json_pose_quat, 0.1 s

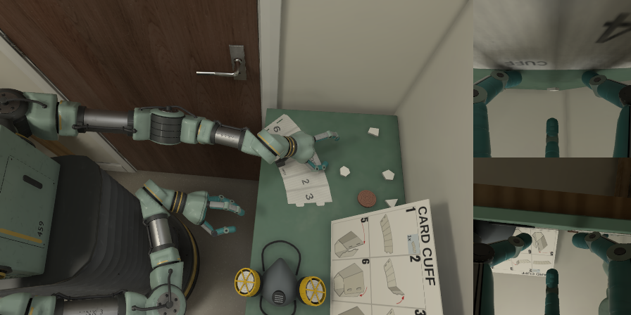R 531 -10 39, 89 -24 -39, 40 84 38, 58, tips 0 -37 147, 32 19 147, -32 19 147. L 826 172 33, 77 18 -61, -50 77 -39, 84, tips 0 50 146, 43 -25 146, -43 -25 146. Base. Camera 593 -250 927, -4 43 -90, 99 -10 -9
{"right": {"position": [0.531, -0.010, 0.039], "rotation": [0.551, 0.283, 0.784, 0.043], "gripper": 0.058, "thumb": [0.000, -0.037, 0.147], "index": [0.032, 0.019, 0.147], "middle": [-0.032, 0.019, 0.147]}, "left": {"position": [0.826, 0.172, 0.033], "rotation": [0.437, -0.330, 0.834, -0.063], "gripper": 0.084, "thumb": [0.000, 0.050, 0.146], "index": [0.043, -0.025, 0.146], "middle": [-0.043, -0.025, 0.146]}, "base": [0.000, 0.000, 0.000]}

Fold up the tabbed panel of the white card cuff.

{"right": {"position": [0.532, 0.003, 0.024], "rotation": [0.581, 0.308, 0.753, 0.034], "index": [0.032, 0.018, 0.147], "middle": [-0.032, 0.018, 0.147]}, "left": {"position": [0.818, 0.166, 0.029], "rotation": [0.424, -0.322, 0.844, -0.068], "gripper": 0.085, "thumb": [0.000, 0.050, 0.147], "middle": [-0.044, -0.025, 0.146]}}
